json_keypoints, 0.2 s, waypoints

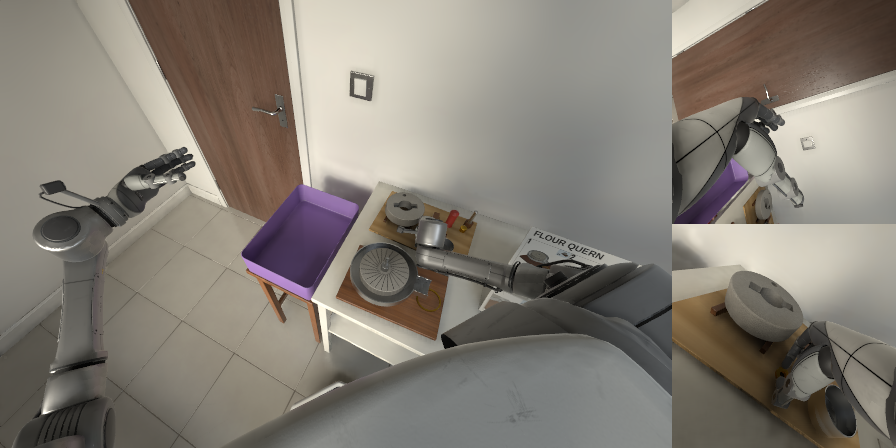R 504 -540 12, 4 -5 -100, 67 -74 6, 7, tips 17 34 122, 19 66 124, 7 47 73, -11 44 65. L 675 95 445, 0 -99 17, -96 5 29, 104, tips 9 10 133, 25 -112 135, 7 -113 135, -11 -113 131. Camera 123 -31 815, 56 -25 -79, -41 -91 0
{"right": {"points": [499.8, -534.2, 132.0, 495.2, -530.2, 11.4, 513.0, -549.8, 13.0], "thumb": [16.9, 33.6, 122.0], "index": [18.7, 65.6, 123.6], "middle": [7.1, 47.1, 72.7], "ring": [-11.0, 43.8, 64.8]}, "left": {"points": [676.0, 213.6, 424.4, 616.3, 98.7, 462.8, 734.6, 92.0, 427.4], "thumb": [8.8, 9.9, 133.1], "index": [24.9, -112.5, 134.8], "middle": [6.5, -112.5, 135.3], "ring": [-11.3, -113.2, 131.3]}}

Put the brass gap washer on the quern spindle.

{"right": {"points": [499.9, -534.5, 132.7, 497.4, -532.9, 12.3, 510.8, -547.7, 13.5], "thumb": [16.9, 38.5, 121.0], "index": [19.5, 60.8, 121.7], "middle": [7.1, 48.1, 71.4], "ring": [-11.0, 44.2, 64.1]}, "left": {"points": [676.1, 213.3, 424.5, 616.4, 98.4, 462.8, 734.8, 91.7, 427.4]}}
